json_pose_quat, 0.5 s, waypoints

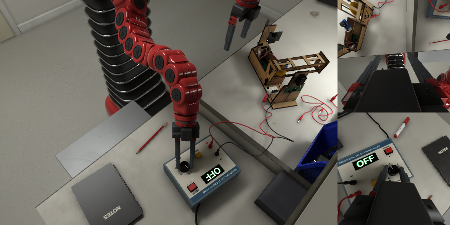R 728 -377 944, 45 -42 -79, -68 -73 1, 32. L 593 -10 1146, 0 0 -100, 0 -100 0, 80. Camera 906 -629 1684, -40 40 -83, 70 72 1
{"right": {"position": [0.728, -0.377, 0.944], "rotation": [0.123, 0.880, -0.345, 0.303], "gripper": 0.032}, "left": {"position": [0.593, -0.010, 1.146], "rotation": [0.000, -1.000, 0.000, 0.000], "gripper": 0.080}}

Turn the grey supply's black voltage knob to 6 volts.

{"right": {"position": [0.729, -0.377, 0.942], "rotation": [0.162, 0.825, -0.463, 0.281], "gripper": 0.000}, "left": {"position": [0.594, -0.010, 1.146]}}
